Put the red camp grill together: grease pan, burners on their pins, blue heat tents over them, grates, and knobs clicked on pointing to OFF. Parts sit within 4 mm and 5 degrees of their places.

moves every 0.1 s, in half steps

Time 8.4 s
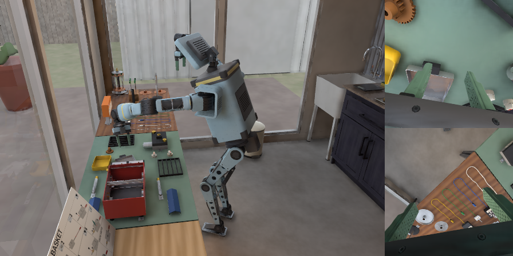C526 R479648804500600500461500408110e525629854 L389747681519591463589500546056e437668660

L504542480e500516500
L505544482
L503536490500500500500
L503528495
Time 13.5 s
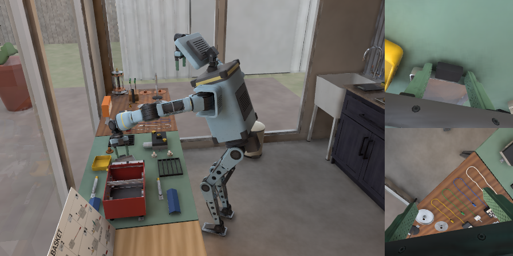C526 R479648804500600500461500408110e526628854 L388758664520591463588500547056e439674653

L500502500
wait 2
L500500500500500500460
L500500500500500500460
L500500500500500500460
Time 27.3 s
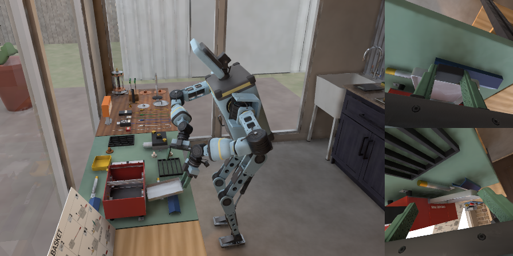C526 R475736618475562426595500468110e474681731 L488743574459591490525500403040e578667553

L489498499
L488498500
L489498503
L490498506
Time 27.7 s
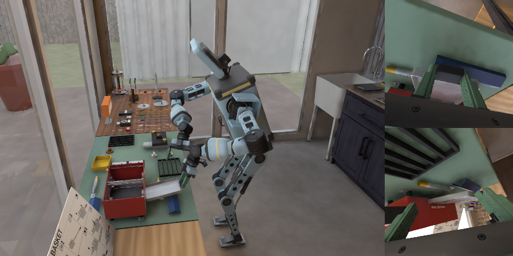C526 R475736618475562426595500468110e474681731 L486743574459591490525500403040e575667552

L490500506
L490498506
L486498504
L484498500
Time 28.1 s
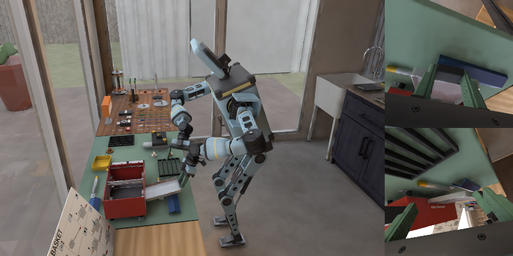C526 R476736618475562426595500468110e474681731 L485743576460591489527500404040e573667552

L501500498499502502500
L501500498
hold
hold
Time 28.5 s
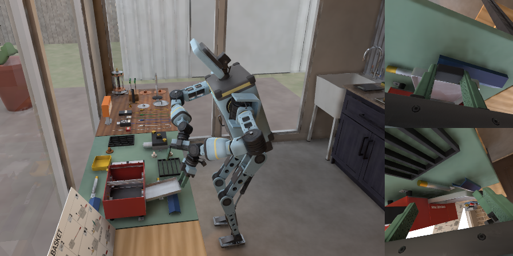C526 R475736618475562426595500468110e474681731 L485744576460591489526500404040e573667552

hold
hold
L496498500501504503500
hold
L493498501
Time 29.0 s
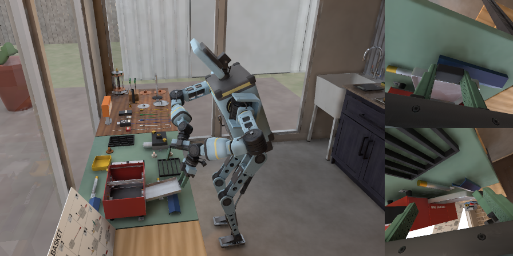C526 R476736618475562426595500468110e474681731 L485744575460591489526500403040e573667552

hold
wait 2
L496498500
L498498499
L499498502
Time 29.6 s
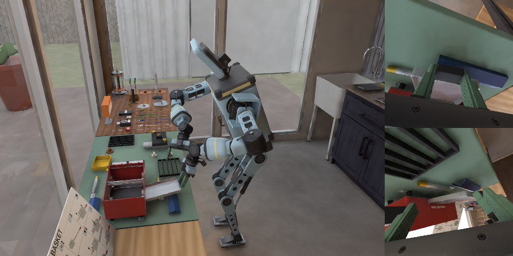C526 R475736618475562426595500468110e474681731 L485744575460591489526500403040e574667552

L498498508
L495498509
L493498505
L489498503
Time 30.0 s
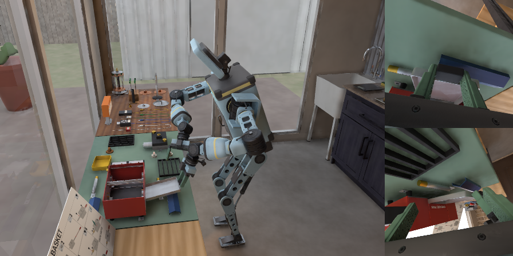C526 R475736618475562426595500468110e474681731 L484743576460591489526500404040e572667552

L487498502
L487498502
L500498500499500502500
L501498503499502502500
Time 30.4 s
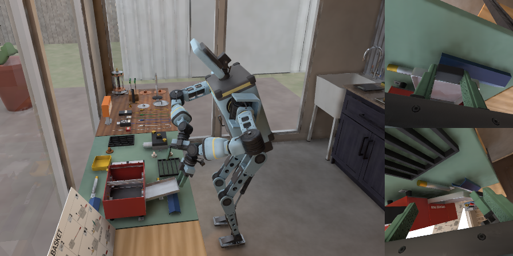C526 R476736618475562426595500468110e474681731 L483744576460591489527500404040e571667552

hold
hold
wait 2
L499498502501504503500
L499502497500506504500
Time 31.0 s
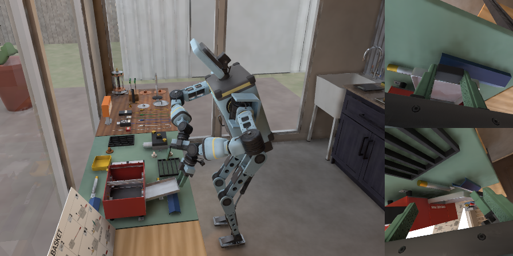C526 R475736618475562426595500468110e474681731 L483744576460591489527500404040e571667552

L498506492499510506500
L493512484499514511500
L489516478498516512500
L486516476498516512500
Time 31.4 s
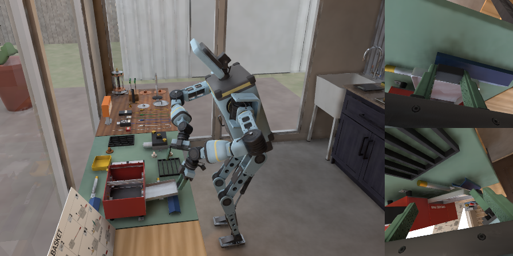C526 R476736618475562426595500468110e474681731 L482746573454588491519501402040e574667552

L479514479499514511500
L460508485499508506500
L442504488500504504500
L431500489
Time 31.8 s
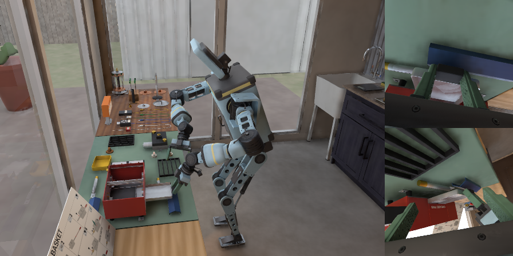C526 R476736618475562426595500468110e474681731 L473749569449586494513501401040e568668552

L427498491499502502500
L425498490
L425498490e430496511
L425496490e428494515
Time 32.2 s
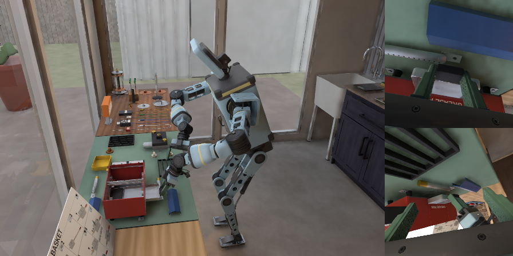C526 R475736618475562426595500468110e474681731 L457749566449586494512501401040e552667554

L429496492
L443498496
L458498497
L469498499
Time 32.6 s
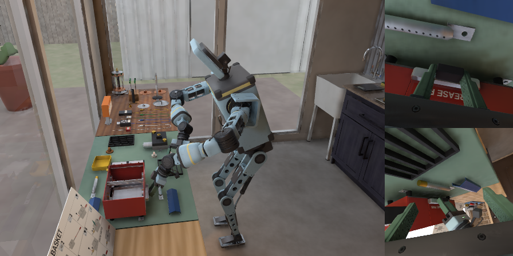C526 R475736618475562426595500468110e474681731 L445749565449586494513501401040e541667557

L475498500
L483498502
L490498501
L490496501
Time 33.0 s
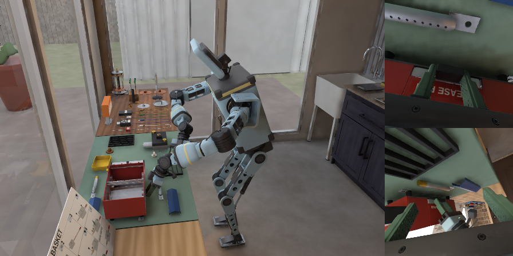C526 R476736618475562426595500468110e474681731 L441749564450586494513500401040e537667558

hold
hold
L498500499499500502500
hold
L497500501
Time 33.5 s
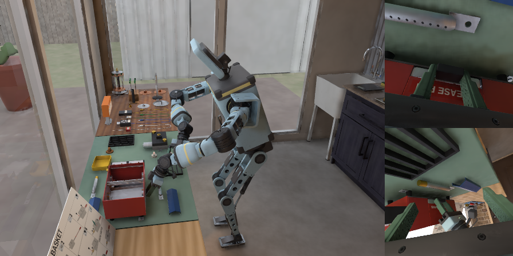C526 R475736618475562426595500468110e474681731 L441749564449586493513500401040e538667558

hold
L500500500
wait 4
L500500500499500502500
hold
hold
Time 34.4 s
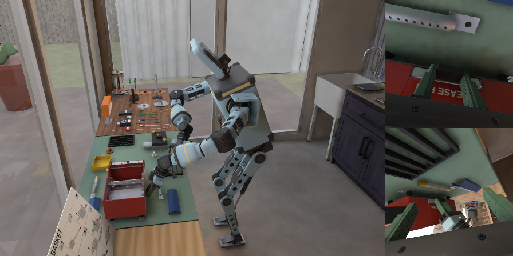C526 R475736618475562426595500468110e474681731 L441749564449586493513500401040e538668558

hold
R501496507503500499500 L500500500500500500515
R500494516505500498460 L500498500
R501494539511500497460 L497484501502502501500
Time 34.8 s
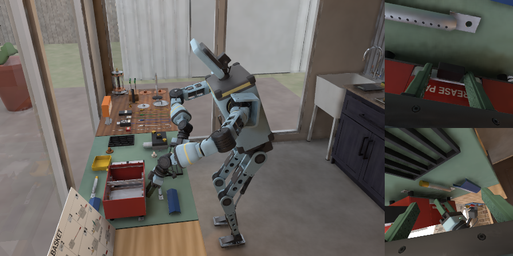C526 R476735619475564427595500468105e474679732 L441749565449586493513500401055e538667558

R503496561517500494460 L499470502
R502496579523500492460 L506442501
R503498593525500491461 L520420502
R504500603528500491500 L534408505500502500500
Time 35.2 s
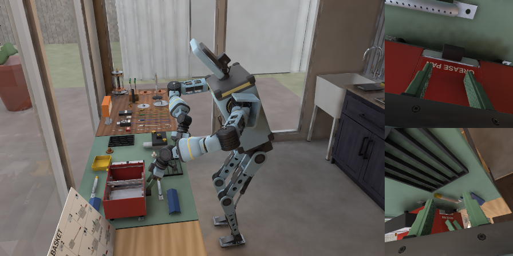C526 R476734636479575438595500468047e470669741 L443737565449586494512501401055e543664556

R506504609531500490500 L544408508
R505502606531500490500 L552420513500504500500
R504502603531500490500 L562432516501504498500
R505502599528500491500 L571442521501506498500
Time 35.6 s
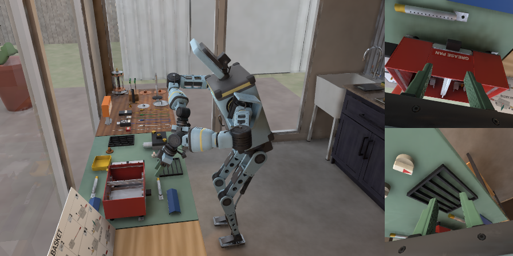C526 R477735659485589456595500468037e468657752 L454719568449586496510501400055e557661553

R505502601528500491500 L576448524501508498500
R505500606531500490500 L580448524501508498500
R504500608531500490500 L582446525500508500500
R504500608531500490500 L582448525500508500500
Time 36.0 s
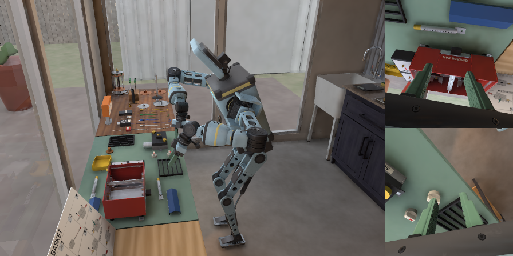C526 R479735685493598479595500468037e468651764 L474705574448586499503500400055e574664552

R505498601529500489500e509472542 L578450525501506498500
R505498590526500490500 L576450524501506498500e557526513
R504500575522500494500 L574452523501508498500e549526511
R503500552516500495500 L568456522501508498500e542524512
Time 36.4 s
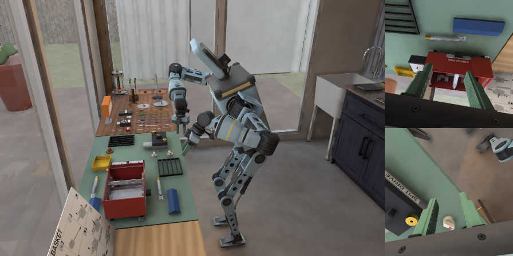C526 R480734704499600497595500468037e470645773 L491694579449586501498500400055e588669554

R501500531511500497500 L558464519499506497500
L539474512
L522486505501502498500
L510494503
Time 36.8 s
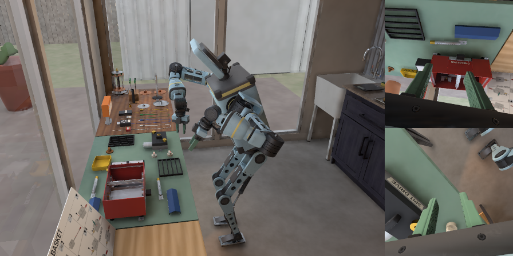C526 R480734706500600500595500468037e471645774 L498689581449586502495500400055e593672556

hold
R499500502
hold
R500500500
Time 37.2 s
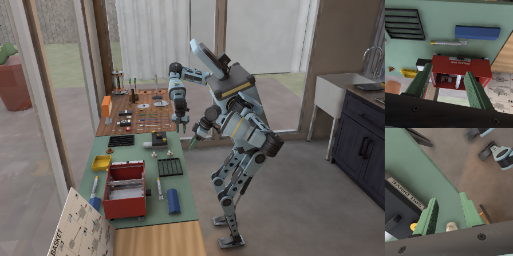C526 R480734706500600500595500468037e471645774 L498689581450586502495500400055e593672556

B503502503
B507507508
B511512514
B516517519
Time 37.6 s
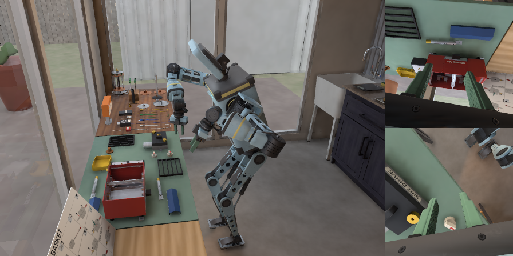C526 R477734701500600500595500470037e467645769 L499689577450586501497500400055e594672554

B520521524
B524525529
B527528533
L499502497 B530531537
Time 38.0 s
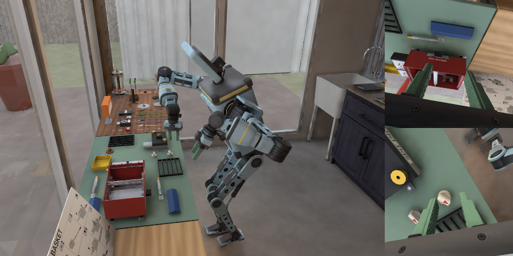C526 R468734677500600500598500480037e453645747 L502689555450586496508500400055e598672544

B532534539
B534536541
B535537543
B535538544
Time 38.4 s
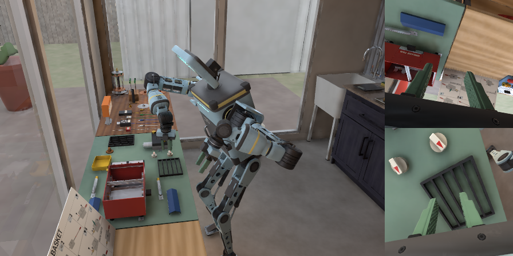C526 R460734645500600500600500493037e436645713 L509689529451586490520500402055e606672530

B535538544
B535538544
B533536542
B532534539
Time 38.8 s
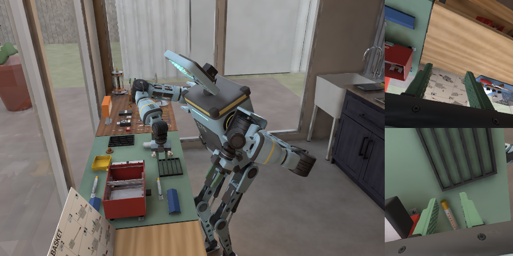C526 R456734612500600500600500506037e423645676 L520689503452586483533500406055e616672517

B530531536
B527528533
B523524529
B519520524
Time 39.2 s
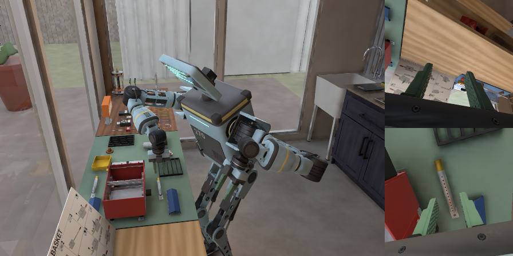C526 R455734587500600500599500516037e416645646 L530689485454586479542500409055e625672508

B515516519
B511512514
B507507508
hold
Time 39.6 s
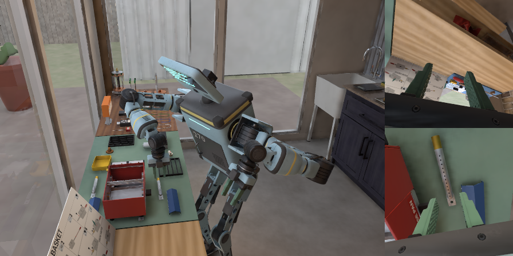C526 R456734577500600500598500519037e414645632 L535689478455586477546500411055e629672505

hold
hold
hold
hold
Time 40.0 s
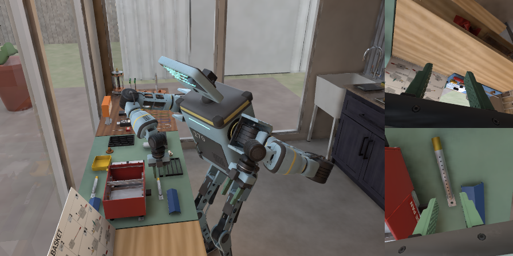C526 R456734578500600500598500519037e414645633 L535689479455586477545500411055e629672505

hold
hold
R500506500
R500512500
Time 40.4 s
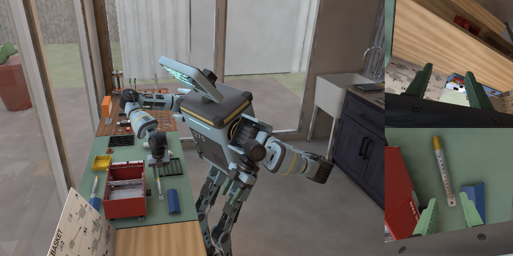C526 R456735578500600500598500519037e414645632 L535689479455586477545500411055e629672504

R500522500
R500532500
R500538500
R500536500
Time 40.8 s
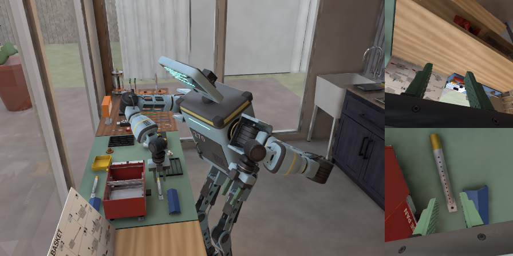C526 R456742578500600500598500519037e414649631 L534689479455586477545500411055e629672504

R500530500
R500518500
R500508500
hold
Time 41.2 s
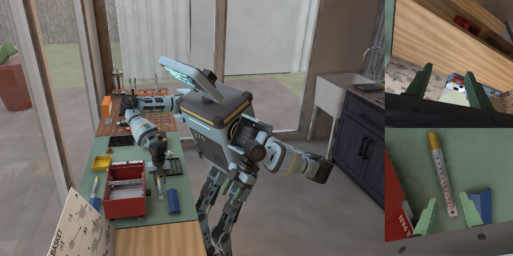C526 R456746578500600500598500519037e414653630 L534689479455586477545500411055e629672504

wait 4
R502500501
hold
hold
hold
R499508497500500500496
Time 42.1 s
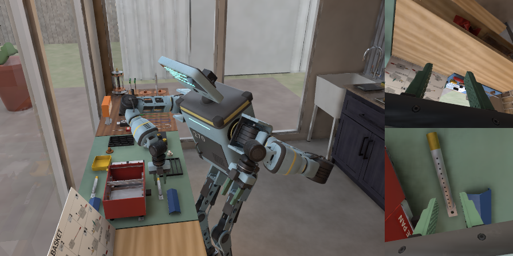C526 R456746578500600500598500519037e414653630 L534689479455586477545500411055e629672504

R497518496
R496530495
R496540495
R497542496499500497500e505524487
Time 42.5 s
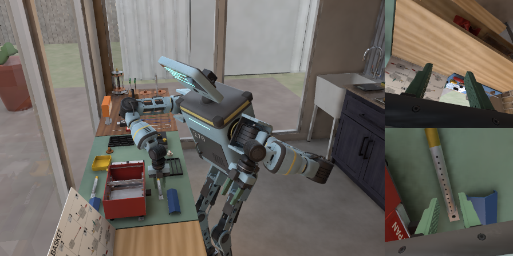C526 R456751577500600500598500519033e414657628 L535689479455586477545500411055e629672504

R497536496e503518490
R499524497e501516494
R500514500
R500504500
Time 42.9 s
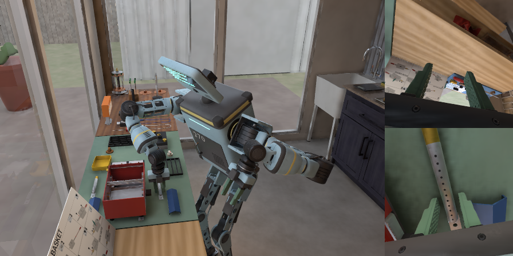C526 R455758577501600500598499519033e414660627 L534689479455586477545500411055e629672504

hold
hold
R500500500500500500467
hold
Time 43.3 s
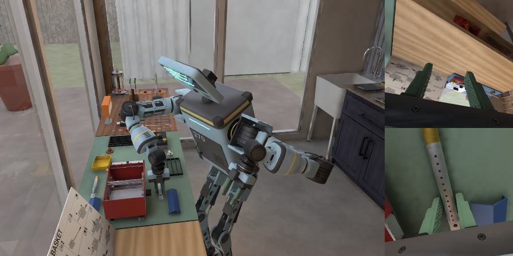C526 R455758577501600500598499519025e414660627 L534689479455586477545500411055e629672504

hold
hold
R500492500
R500478500
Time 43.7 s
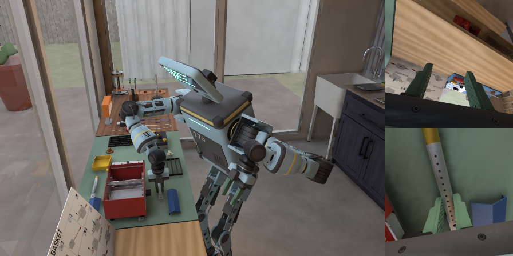C526 R455757577501600500598499519017e414660627 L534689479455586477545500411055e629672504

R500454500
R500430500502502501500
R493412501502506501500
R484402500500512500500
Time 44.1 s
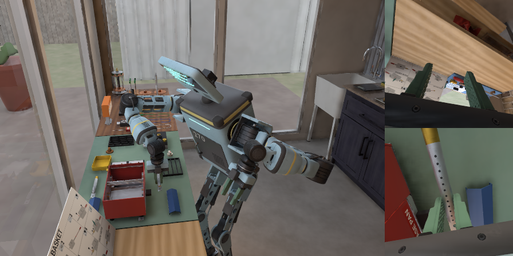C526 R454740577500600500599500516017e414651631 L535689479455586477545500411055e629672504

R472402501500526500500e500436541
R459410500502540501500
R444428498502552501500
R431450500500562500500
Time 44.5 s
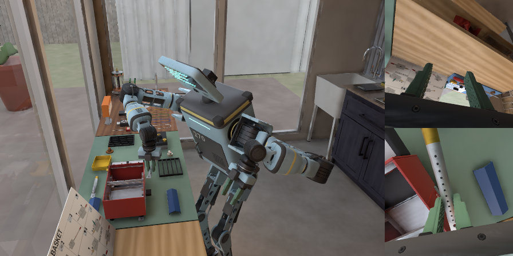C526 R446723577500600500599500488017e413640640 L535689479455586477545500411055e629672505

R427472500500568500500
R427488500500570500500e498490529
R427498500500568500500
R427500500500568500500
